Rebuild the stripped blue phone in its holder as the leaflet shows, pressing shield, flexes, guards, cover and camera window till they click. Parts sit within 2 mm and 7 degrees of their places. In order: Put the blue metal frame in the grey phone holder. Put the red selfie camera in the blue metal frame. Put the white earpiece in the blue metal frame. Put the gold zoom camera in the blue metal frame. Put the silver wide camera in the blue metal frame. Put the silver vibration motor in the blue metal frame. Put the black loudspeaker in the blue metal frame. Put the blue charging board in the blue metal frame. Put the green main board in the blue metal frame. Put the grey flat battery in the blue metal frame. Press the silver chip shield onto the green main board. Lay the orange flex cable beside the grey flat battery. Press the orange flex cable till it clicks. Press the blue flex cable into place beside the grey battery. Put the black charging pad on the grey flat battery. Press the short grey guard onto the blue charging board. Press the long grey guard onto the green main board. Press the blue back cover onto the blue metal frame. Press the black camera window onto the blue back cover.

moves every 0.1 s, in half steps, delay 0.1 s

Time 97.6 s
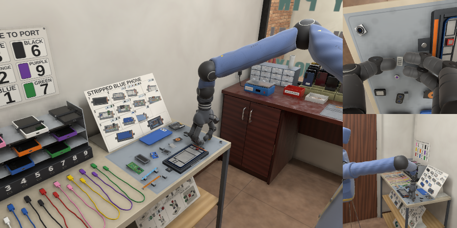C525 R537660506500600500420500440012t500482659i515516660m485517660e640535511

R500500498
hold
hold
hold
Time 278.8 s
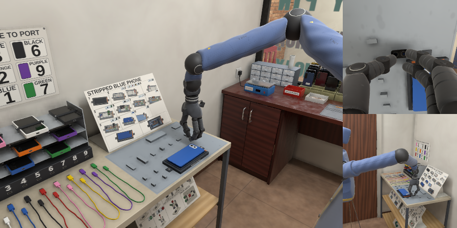C525 R523649500500600501562500422014t500482676i515520678m485516677e625523504

R501486414e490492494
R501496436e488496496
R500500460498502498500e490504500
R501500480e496506502
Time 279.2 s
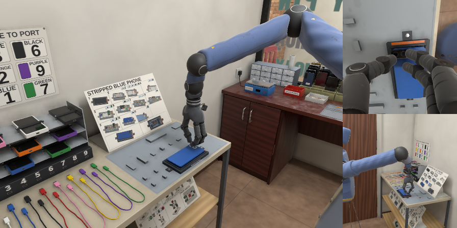C525 R523647486501600501561500421014t500482676i515520678m485516677e623522503

hold
hold
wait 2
R498502500
R496506500500498502500
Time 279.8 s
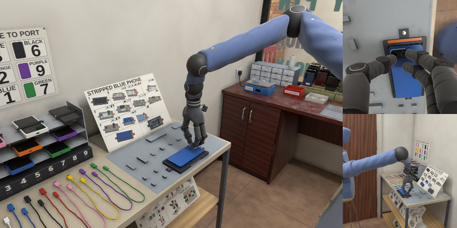C525 R523648486501600500561499421014t500482676i515520678m485516677e623522503

R498506500
R500504498
R500502496
hold
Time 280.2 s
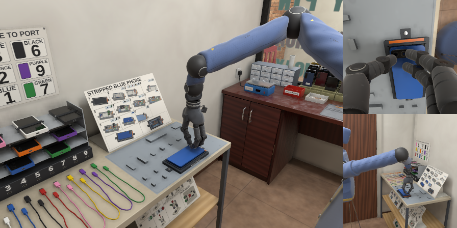C525 R523649486500600500562500421014t500482676i515520678m485516677e623523504

hold
hold
R500502498
R500504498500498500500
R500506498
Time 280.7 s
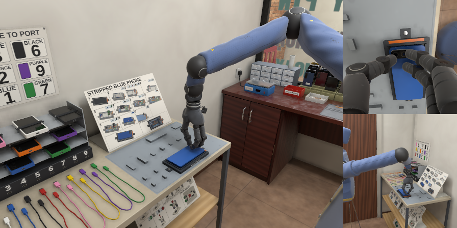C525 R523650486500600500562500422014t500482676i515520678m485516677e623523504

R500510498
R500512498
R500516498
hold
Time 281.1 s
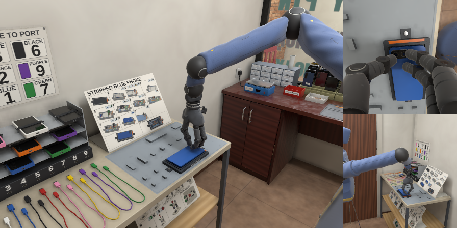C525 R523650486500600500562500422014t500482675i515521678m485516677e623524504

R500516498
hold
R500516496500498500500
hold
hold
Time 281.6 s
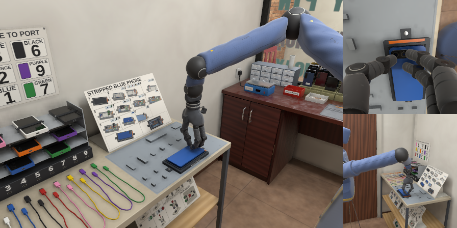C525 R523650486501600500563499422014t500482675i515521677m485516677e622524504

R500508498500500500500t500501500i500496500
R500500498t500499500i500498500m500502500
R500496496t500495501i500501500m500505501
R500494496t500494501m500506501
R500492498t500494502i500502501m500504501
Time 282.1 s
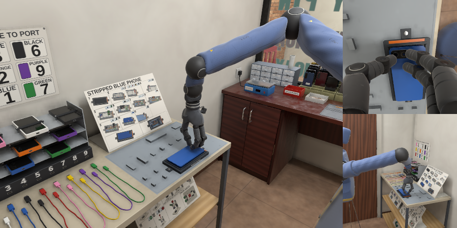C525 R523650486501600500563499422017t500480676i515520678m485519678e622524504

R500492498t500497501
R500490496
R500488496
R500490498
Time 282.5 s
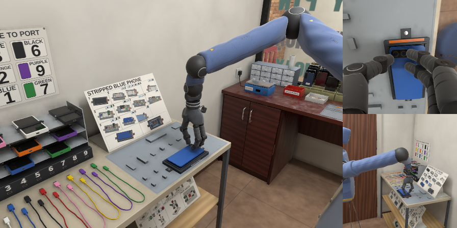C525 R523649486501600500563499422023t500476677i515522678m485522678e623523504

hold
hold
R500482498t500497500i500503500m500504500
R500464494t500488500i500512500m500512500e506480494
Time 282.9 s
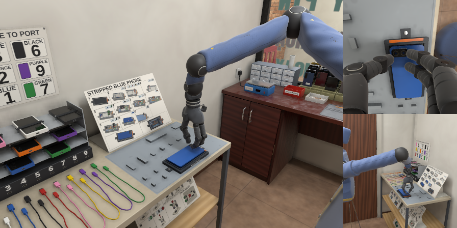C525 R523648486501600500563499422024t500476677i515522679m485522678e623522503

R499442486t500487500i500513500m500513500e506468488
R495426474e505462484
R492418458e503460482
R490420446e495460480
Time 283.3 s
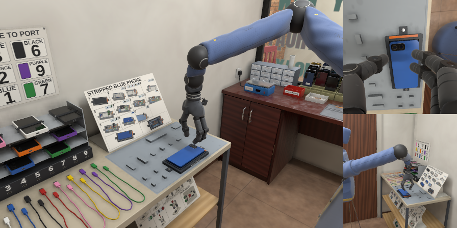C525 R522635482500600500563500422049t500463677i515535679m485534678e625513500

R492438452e493468482
R493458468
R497478484
hold
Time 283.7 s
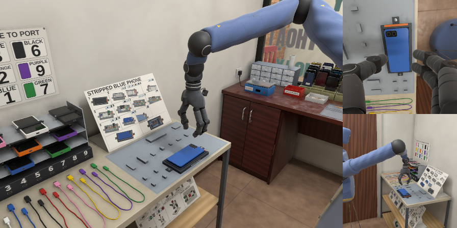C525 R521624474500600500563500422050t500463677i515536679m485535678e624508497

hold
hold
hold
hold
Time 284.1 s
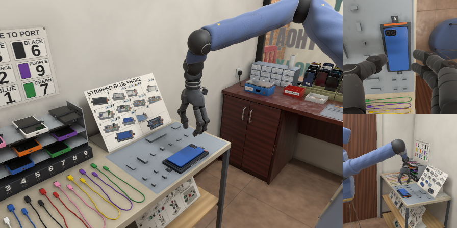C525 R521623474501600500563499422050t500463677i515536679m485535678e624508497

hold
hold
hold
hold
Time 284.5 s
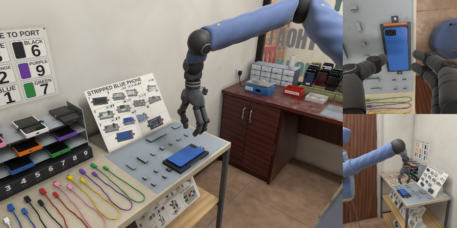C525 R521623474501600500563499422050t500463677i515536679m485535678e624508497

hold
hold
hold
hold
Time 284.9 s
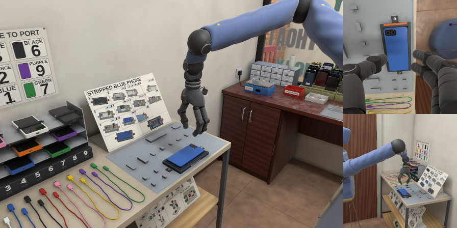C525 R521624474501600500563499422050t500463677i515536679m485535678e624508497

done
